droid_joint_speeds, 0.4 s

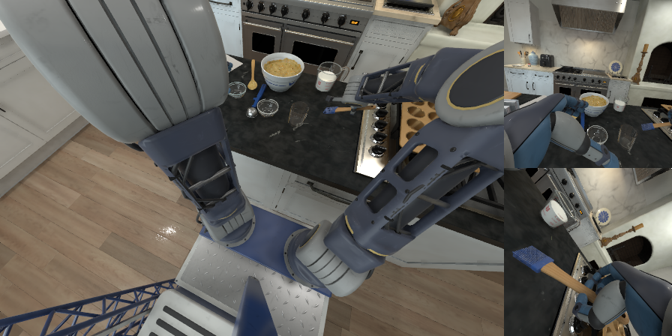R joints 22 28 36 111 -98 38 96, 765 -149 143, 16 -25 -95, 95 -22 22, 6, tips 16 26 90, 15 50 92, 6 38 53, -9 36 47. L joints 56 -3 0 129 78 69 -58, 535 278 308, 39 -75 -54, -91 -40 -10, 81, tips 13 10 103, 18 -89 104, 3 -89 105, -11 -90 102. Torso joints 532. Camera 122 26 619, 44 19 -88, 39 -92 0

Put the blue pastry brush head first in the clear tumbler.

[-0.13, -0.13, 0.05, -0.20, 0.22, 0.03, -0.90, 1.00, 0.000, 0.000, 0.000, 0.000, 0.000, 0.000, 0.000, 0.000, 0.000, 0.000, 0.000, 0.000, 0.00, 0.00, 0.00, 0.00, 0.00, 0.00, 0.00, 0.00, 0.000, 0.000, 0.000, 0.000, 0.000, 0.000, 0.000, 0.000, 0.000, 0.000, 0.000, 0.000, 0.000]
